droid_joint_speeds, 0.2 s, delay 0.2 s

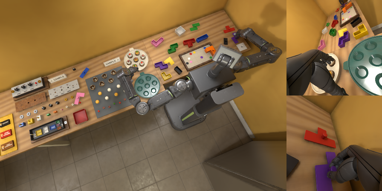R joints 89 101 -108 101 55 -47 56, 401 -594 844, 0 0 -100, 78 -63 0, 8, tips 12 29 105, 18 49 105, 4 49 106, -7 27 56, -16 28 53. L joints 104 104 -95 101 121 -81 -63, 352 469 973, 0 0 -100, -50 87 0, 81, tips 13 10 103, 18 -89 104, 3 -90 105, -11 -90 102, -24 -88 86. Torso joints 661. Base. Camera -194 542 2175, 28 -6 -96, -37 -93 -5

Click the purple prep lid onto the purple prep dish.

[0.13, 0.05, 0.40, 0.42, 0.16, -0.53, -0.20, 1.00, 0.000, 0.000, 0.000, 0.000, 0.000, 0.000, 0.000, 0.000, 0.000, 0.000, 0.000, 0.000, 0.000, 0.000, 0.000, 0.00, 0.00, 0.00, 0.00, 0.00, 0.00, 0.00, 0.00, 0.000, 0.000, 0.000, 0.000, 0.000, 0.000, 0.000, 0.000, 0.000, 0.000, 0.000, 0.000, 0.000, 0.000, 0.000, 0.000, 0.000, 0.000, 0.00]
